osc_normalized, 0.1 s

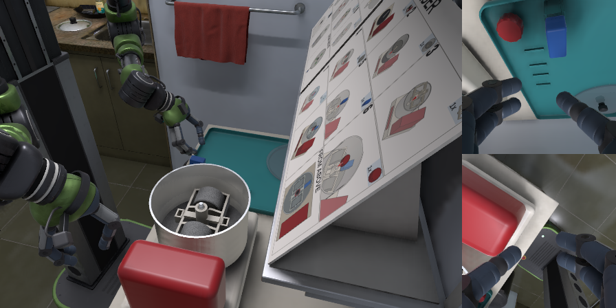R 386 -367 1082, 0 0 -100, -71 -71 0, 35, tips 0 -27 145, 12 25 146, -12 25 146. L 347 107 945, 52 -6 -85, 16 99 2, 35, tips 0 27 145, 12 -26 147, -12 -26 147. Base. Camera 729 -591 1556, -28 72 -63, 93 36 0

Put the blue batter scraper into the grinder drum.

[0.000, 0.000, 0.000, 0.000, 0.000, 0.000, 0.44, 0.000, 0.000, 0.000, 0.000, 0.000, 0.000, 0.000, 0.000, 0.000, -0.017, 0.026, -0.059, -0.008, -0.035, 0.078, 0.43, 0.000, 0.000, 0.000, 0.000, 0.000, 0.000, 0.000, 0.000, 0.000, 0.000, 0.000, 0.000]
